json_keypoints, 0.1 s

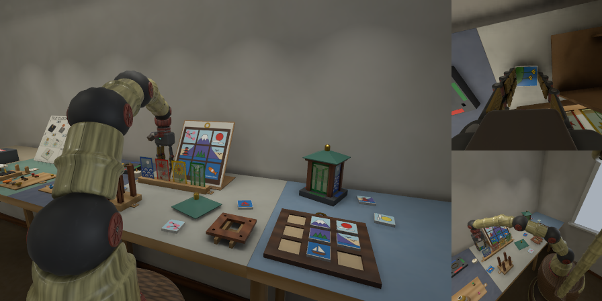R 761 266 855, 1 0 -100, -27 -96 -1, 51. Base. Camera -219 -323 1210, 93 27 -24, 27 -96 -2
{"arm": {"points": [759.2, 265.6, 975.1, 770.3, 300.2, 855.4, 751.1, 231.9, 854.9]}, "base": [0.0, 0.0, 0.000]}

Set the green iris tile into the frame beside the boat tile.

{"arm": {"points": [746.9, 269.3, 1018.2, 759.2, 300.4, 898.8, 743.4, 240.1, 897.8]}}
